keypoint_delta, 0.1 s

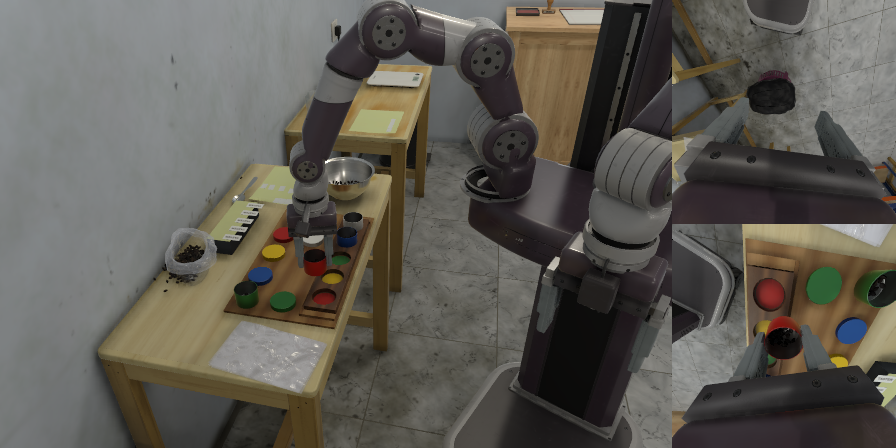R -72 673 888, 0 100 0, -100 0 -6, 47. L 280 475 456, 0 100 0, 77 0 -63, 94. Base. Camera 755, -2 55 83, 100 4 0

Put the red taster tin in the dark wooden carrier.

R508500494492500504514501494 L500500500500500500500500500 B500500500
